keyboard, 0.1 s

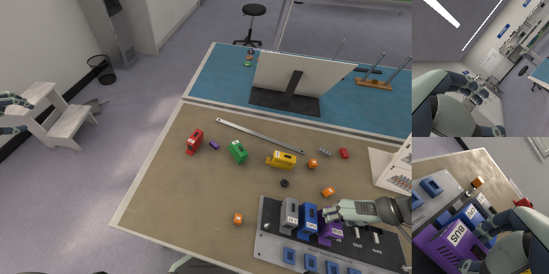R 375 575 131, -7 100 0, -96 -7 28, 28, tips 12 17 105, 19 58 105, 5 58 105, -9 36 47. L -422 311 297, 23 76 61, -26 65 -72, 40, tips 13 -13 104, 20 -65 106, 6 -66 105, -8 -34 55. Base. Head 0 53. Camera 1493, 0 79 61, 100 0 0

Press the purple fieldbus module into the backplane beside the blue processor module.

R> a1 f1 w2 l1 x15
